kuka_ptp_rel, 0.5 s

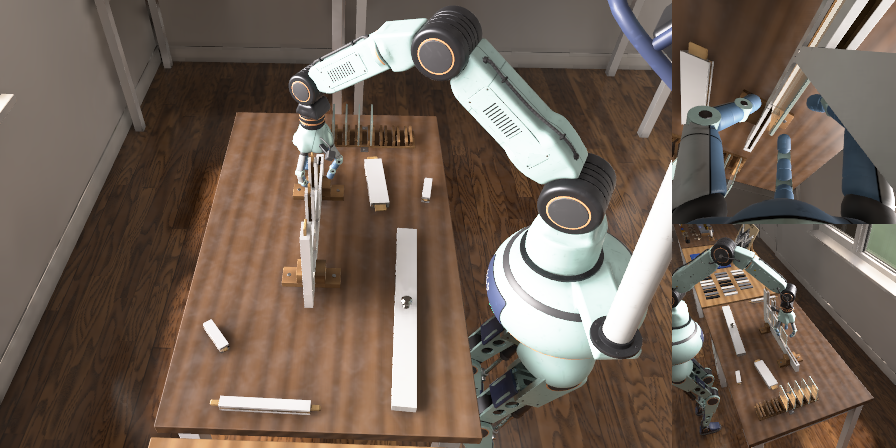R joints 28 41 82 6 54 -32, 504 -268 151, -1 4 -100, 100 0 -1, 60, tips 0 -38 147, 33 19 147, -33 19 146. Torso joints 303. Base. Camera 414 805 1097, 2 -69 -72, -100 -3 0

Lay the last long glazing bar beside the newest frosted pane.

PTP_REL {A1 -2.13, A2 -1.05, A3 -6.10, A4 -2.48, A5 6.95, A6 -8.69}
GRIP(59.7)
